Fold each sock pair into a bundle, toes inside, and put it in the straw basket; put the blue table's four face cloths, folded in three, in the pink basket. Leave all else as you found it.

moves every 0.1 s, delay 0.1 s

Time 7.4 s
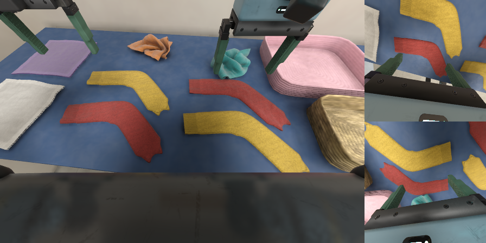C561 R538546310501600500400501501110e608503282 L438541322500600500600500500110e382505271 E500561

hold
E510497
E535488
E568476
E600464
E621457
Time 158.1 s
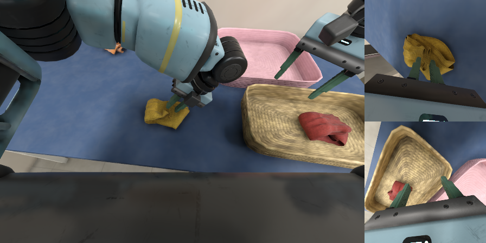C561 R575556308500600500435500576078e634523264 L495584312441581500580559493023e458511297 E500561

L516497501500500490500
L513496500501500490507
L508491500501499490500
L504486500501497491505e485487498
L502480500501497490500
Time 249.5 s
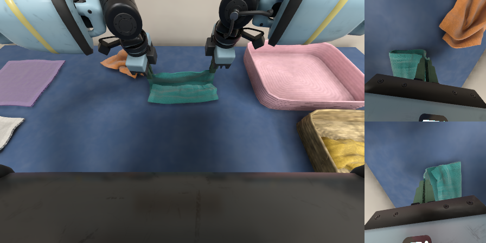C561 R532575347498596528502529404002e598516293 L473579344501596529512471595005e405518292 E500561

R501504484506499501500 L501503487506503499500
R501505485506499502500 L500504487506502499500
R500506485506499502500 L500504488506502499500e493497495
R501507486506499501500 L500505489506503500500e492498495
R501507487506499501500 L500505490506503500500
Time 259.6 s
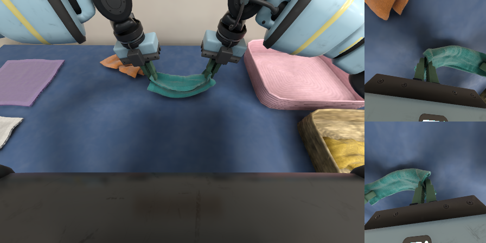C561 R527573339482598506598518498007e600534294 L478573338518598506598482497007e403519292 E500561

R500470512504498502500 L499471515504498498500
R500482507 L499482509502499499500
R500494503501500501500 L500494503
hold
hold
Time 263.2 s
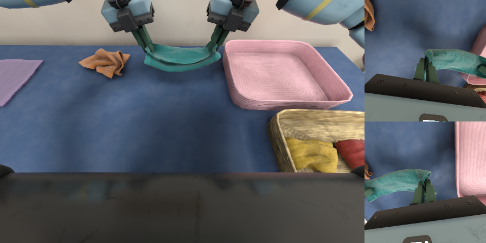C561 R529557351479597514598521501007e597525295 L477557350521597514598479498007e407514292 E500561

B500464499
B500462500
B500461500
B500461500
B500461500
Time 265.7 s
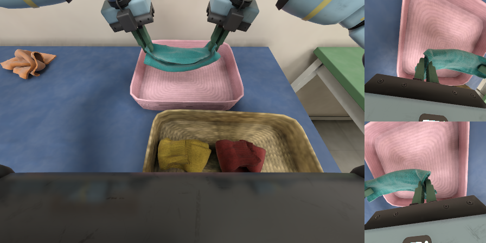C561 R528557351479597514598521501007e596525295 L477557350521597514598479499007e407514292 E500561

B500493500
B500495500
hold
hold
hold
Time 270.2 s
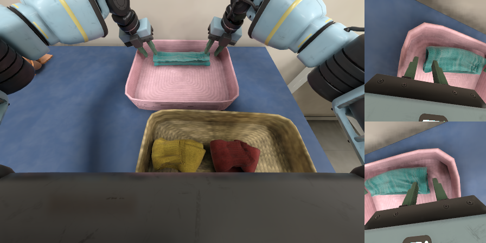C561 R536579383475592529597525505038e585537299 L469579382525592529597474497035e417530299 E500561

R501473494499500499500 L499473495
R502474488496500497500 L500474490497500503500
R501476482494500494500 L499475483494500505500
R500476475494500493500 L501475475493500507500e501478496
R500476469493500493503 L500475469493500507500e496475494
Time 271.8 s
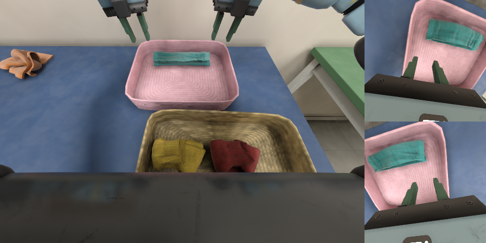C561 R536555361489598514599510502041e590522297 L469555361511598514599489500038e414512295 E500561

hold
hold
hold
B500501500
B500502500
R500500500 B500504500
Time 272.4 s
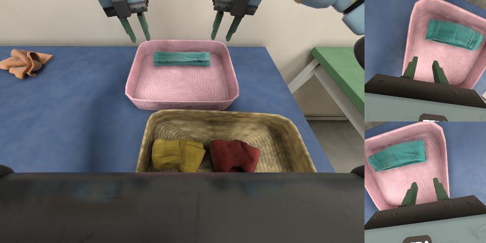C561 R536554361489598514599511502041e589522297 L470555361511598514599489500038e414512295 E500561

B500507500
B500509500
B500511500
B500512500
B500514500
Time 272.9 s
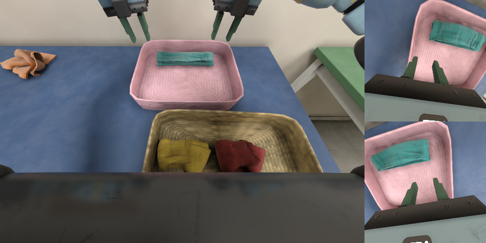C561 R536554361489598514599511502041e590522297 L470555361511598514599489500038e415512295 E500561

B500516500
B500518500
B500519500
B500521500
B500522500
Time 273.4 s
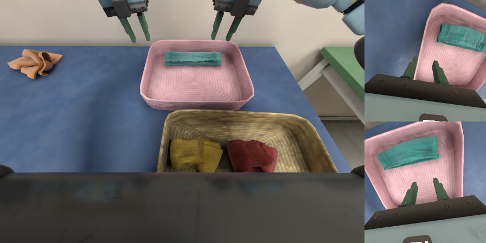C561 R536554361489598514599510502041e590522297 L470555361511598514599489500038e415512295 E500561

B500524501
B500526501
B501528500
B501529500
B500530500
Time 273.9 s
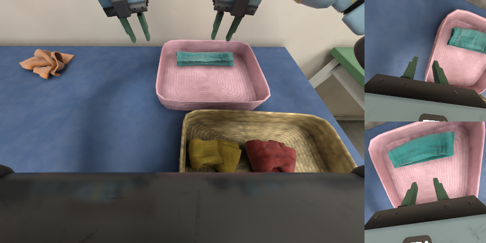C561 R536554361489598514599510502041e591522297 L470555361511598514599489500038e416512295 E500561

B500531500
B500532500
B500533500
L500500500 B500535500
B500536501
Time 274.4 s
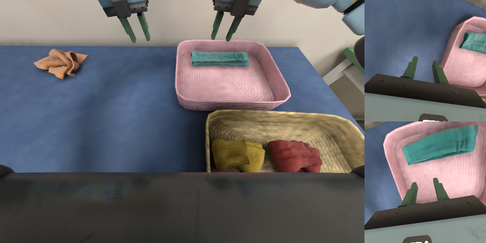C561 R536554361489598514599510502041e591522297 L470555361511598514599489500038e416512295 E500561

B500537501
B500537500
B500538500
B500539500
B501540500
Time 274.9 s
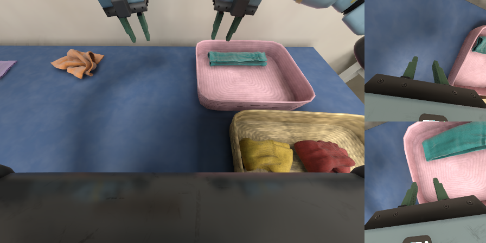C561 R536554361489598514599511502041e591522297 L470555361511598514599489500038e416512295 E500561

B501540500
B500540501
B500541501
B500541500
B500541500
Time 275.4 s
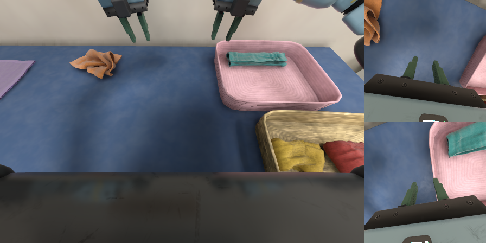C561 R536554361489598514599511502041e591522297 L470555361511598514599489500038e416512295 E500561

B500541500
B500541500
B500541500
B500541501
B500540501
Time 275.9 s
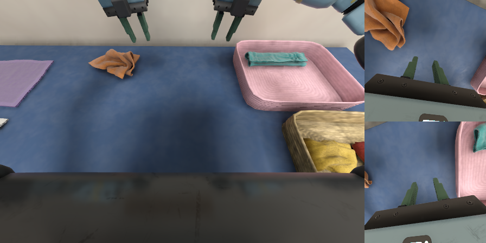C561 R536554361489598514599510502041e592522297 L470555361511598514599489500038e416512295 E500561

B501540500
B501540500
B500539500
B500538500
B500537500
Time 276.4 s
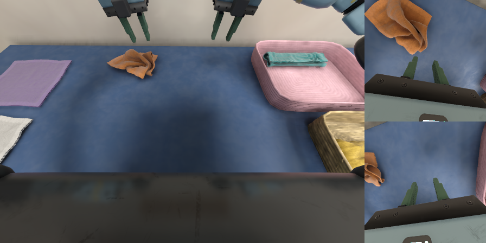C561 R536554361489598514599510502041e592522297 L470555361511598514599489500038e416512294 E500561

B500537500
B500536501
B500535501
B500534500
B500533500
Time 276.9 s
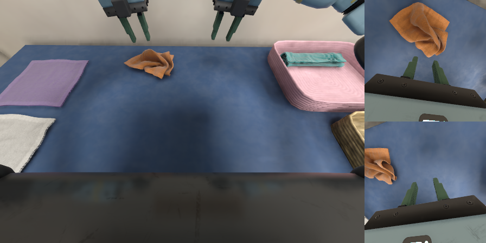C561 R536554361489598514599510502041e591522297 L470555361511598514599489500038e416512295 E500561

B500531500
B500530500
B501528500
B501527500
B500526500
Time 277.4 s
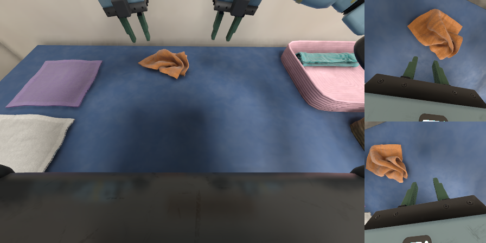C561 R536554361489598514599510502041e591522297 L470555361511598514599489500038e416512295 E500561

B500524500
B500523501
B500521501
B500519500
B500518500
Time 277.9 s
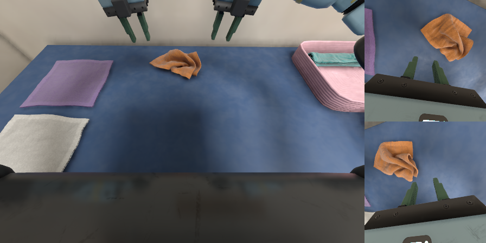C561 R536554361489598514599510502041e591522297 L470555361511598514599489500038e415512295 E500561

B500516500
B500514500
B500512500
B500510500
B500508500
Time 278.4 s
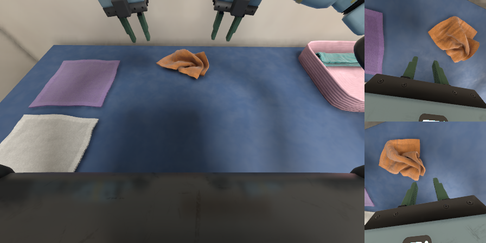C561 R536554361489598514599510502041e590522297 L470555361511598514599489500038e415512295 E500561

B500507500
B500505500
hold
B500501500
hold
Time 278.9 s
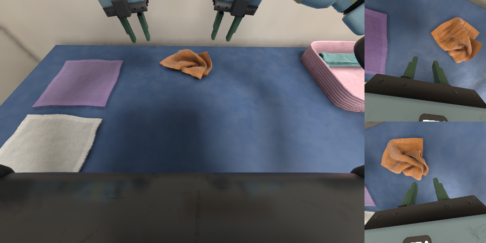C561 R536554361489598514599510502041e590522297 L470555361511598514599489500038e414512295 E500561

hold
R507498494501493500503 L502506507501500501503
R515497488501486500504 L505512514503500502504
R519497486501483500500 L507515517504500502500
R517497486501482500503 L506514517504500502500
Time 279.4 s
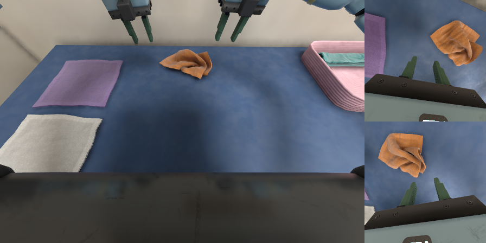C561 R540553358488598513598510515045e594522296 L471558364509598516600491500042e416514296 E500561

R517497486501482500500 L504515516504499502500
R517498487501483500500 L505515516504499502500
R518499487501483500500 L505515515504500502500
R518499487501483500504 L506515514503500501500
R517499488502483501500 L505516513503500501500
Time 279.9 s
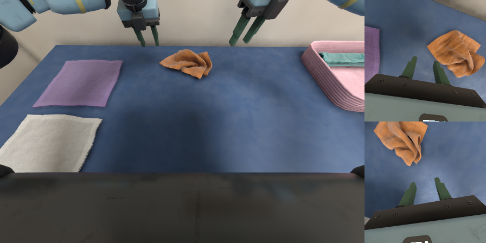C561 R549552351483598511588510546052e605524291 L474566373505597523600494500042e423518298 E500561

R517500488502483501500 L506515513
R518500488502483501500 L505515512502500501500
R517500489502483501500 L506516512502500501500
R517500489502483502500 L505517511
R517500489501483502503 L506517511502500500500
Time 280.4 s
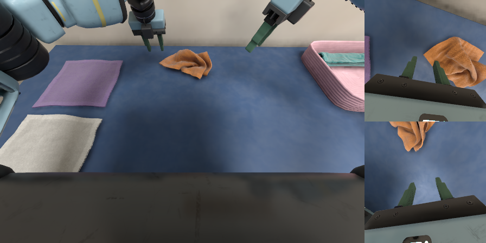C561 R559552344478597509568509572052e615527285 L477574380504596526600496500042e430523301 E500561

R518500489501483501500 L506516510503500501500e513507503
R516500490502484501500 L505516509e513507501
R510500494501490501500 L504509505e508505500
L501503502e502500499
R500500500 Le501498500
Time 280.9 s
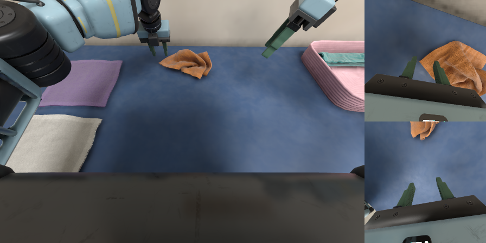C561 R566552340474596505548509587055e622529280 L479581384503596529600497500042e437528302 E500561

hold
hold
hold
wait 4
R500501500
hold
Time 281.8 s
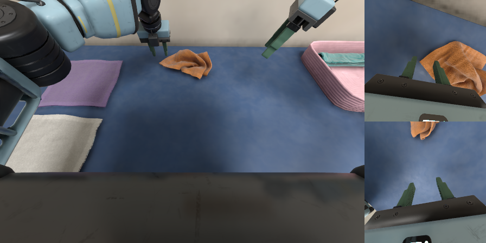C561 R566552340474596505548509587055e622529280 L479582384503596529600497500042e437527302 E500561

hold
hold
L500508500
L500515499
L499517498
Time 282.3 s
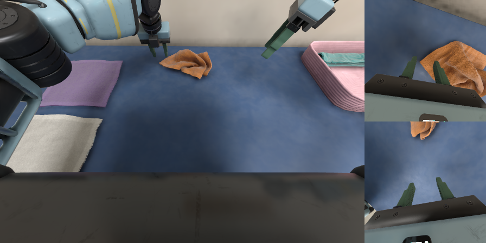C561 R566553340474596505548509587055e622529280 L479584384503596529600497500042e437528302 E500561

L500513498
L500511499
L500510500
L500509500
L500507500
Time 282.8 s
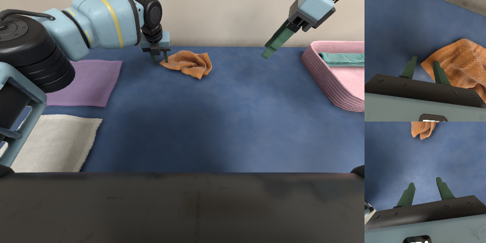C561 R566553340474596505548509587055e622529280 L479590383503596529600497500042e436532302 E500561

L500504500
hold
hold
hold
L500502500500500500495
L501502500
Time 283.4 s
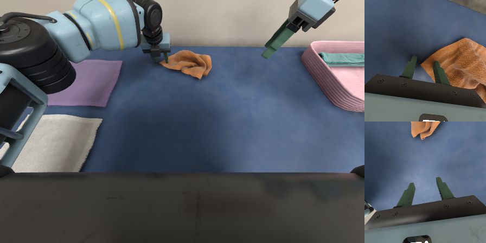C561 R566553340474596505548509587055e622529280 L479591383504596529600496500040e436532302 E500561

L501502500500499500495
L503502500
L503502500500500501492
L503502500
L502503500499500500496
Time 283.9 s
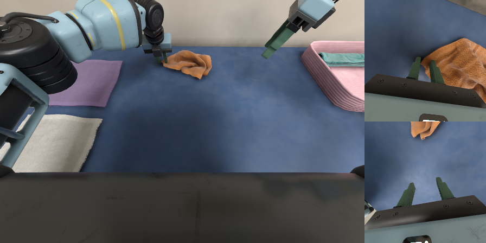C561 R566553340474596505548509587055e622529280 L481591383503595530600496500024e437532302 E500561

L503503500499500500500
L504503500500500500494
L504503500
L503503500500500500496
L504503500
